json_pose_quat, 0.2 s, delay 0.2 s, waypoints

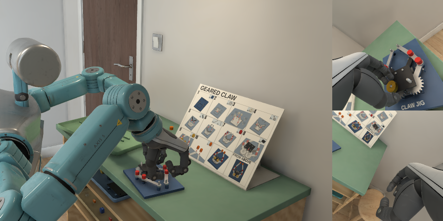R 490 -392 207, 0 0 -100, 99 15 0, 8, tips 18 30 107, 18 63 108, 6 43 74. L 569 13 56, 0 0 -100, -48 88 0, 30, tips 15 -24 124, 24 -69 126, 6 -69 125. Base. Camera 272 -1008 574, 30 90 -30, 95 -30 5
{"right": {"position": [0.490, -0.392, 0.207], "rotation": [0.002, 0.653, 0.758, 0.001], "gripper": 0.008, "thumb": [0.018, 0.030, 0.107], "index": [0.018, 0.063, 0.108], "middle": [0.006, 0.043, 0.074]}, "left": {"position": [0.569, 0.013, 0.056], "rotation": [0.002, -0.245, 0.970, 0.002], "gripper": 0.030, "thumb": [0.015, -0.024, 0.124], "index": [0.024, -0.069, 0.126], "middle": [0.006, -0.069, 0.125]}, "base": [0.000, 0.000, 0.000]}

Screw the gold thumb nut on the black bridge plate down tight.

{"right": {"position": [0.490, -0.391, 0.207], "rotation": [0.002, 0.653, 0.758, 0.000], "gripper": 0.009, "middle": [0.006, 0.043, 0.073]}, "left": {"position": [0.568, 0.013, 0.056], "rotation": [0.002, -0.573, 0.820, 0.001], "thumb": [0.015, -0.025, 0.124], "index": [0.024, -0.070, 0.126], "middle": [0.006, -0.070, 0.125]}}
